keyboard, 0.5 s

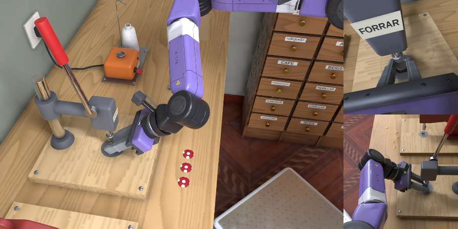R -158 675 521, -75 64 13, 17 0 98, 26. Camera 715, 0 73 68, 100 0 0

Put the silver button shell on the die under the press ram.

> d1 r1 z16
